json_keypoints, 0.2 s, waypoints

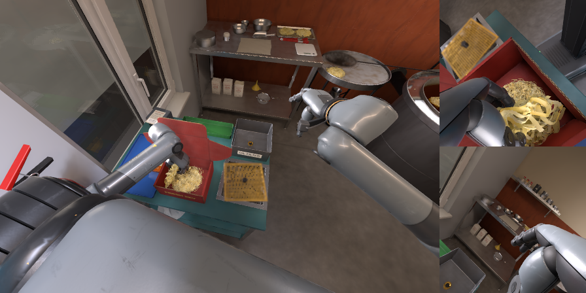R 558 -63 433, 31 12 -94, 88 34 33, 96, tips 17 -13 122, 29 106 123, 6 107 125, -18 107 121. L 363 349 130, -7 46 -88, -14 87 47, 30, tips 18 -26 123, 26 -73 125, 6 -72 124, -15 -71 121. Base. Head 22 55. Camera 117 26 798, 53 21 -82, 37 -93 0
{"right": {"points": [520.8, -78.0, 546.6, 507.1, -83.1, 414.1, 609.0, -43.6, 452.8], "thumb": [16.9, -12.8, 121.9], "index": [29.1, 106.0, 123.5], "middle": [5.6, 107.0, 124.6], "ring": [-18.0, 106.8, 121.1]}, "left": {"points": [371.6, 293.7, 235.8, 358.9, 371.2, 141.6, 366.2, 327.5, 118.0], "thumb": [17.6, -25.7, 123.3], "index": [25.9, -72.6, 124.8], "middle": [5.6, -72.2, 124.5], "ring": [-14.8, -71.3, 121.5]}, "base": [0.0, 0.0, 0.000], "head": [0.382, 0.959]}

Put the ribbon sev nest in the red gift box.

{"right": {"points": [521.0, -77.3, 546.5, 507.2, -82.5, 414.0, 609.2, -43.0, 452.6], "thumb": [16.8, -12.7, 121.9], "index": [29.1, 105.9, 123.5]}, "left": {"points": [372.8, 287.5, 233.9, 360.3, 365.4, 139.9, 367.9, 320.5, 115.8], "thumb": [18.3, -25.4, 123.1], "index": [25.8, -73.8, 124.6], "middle": [5.6, -73.1, 124.3], "ring": [-14.7, -72.1, 121.3]}, "base": [0.0, 0.0, 0.001]}
